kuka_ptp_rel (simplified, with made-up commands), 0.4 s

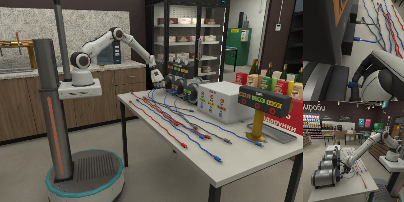R joints -22 54 76 160 -59 -14, 768 175 865, 38 23 -89, -8 -96 -28, 0, tips 19 52 153, 26 81 156, 9 64 89, -14 61 79, -31 59 72. Torso joints 591. Base. Camera 120 -1594 1362, 27 91 -32, 96 -29 -1

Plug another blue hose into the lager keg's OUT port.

PTP_REL {A1 0.22, A2 -2.72, A3 5.92, A4 -5.16, A5 5.82, A6 -0.84}
SET_base({forward 0.4, left 0.0, turn_left 0.00})
